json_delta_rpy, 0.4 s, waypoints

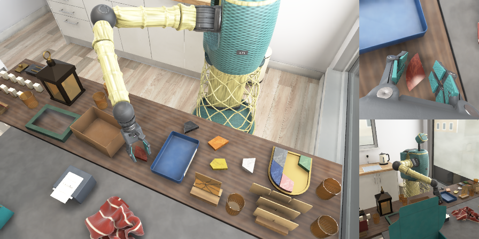R 768 -481 45, 27 20 -94, 60 -80 0, 64. Base. Camera 1312 -231 1002, -62 -7 -78, -8 100 -2

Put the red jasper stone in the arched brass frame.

{"arm": {"position": {"x": 0.1, "y": 0.4, "z": -7.6}, "rotation": {"roll": 0.0, "pitch": -0.1, "yaw": 0.0}}}
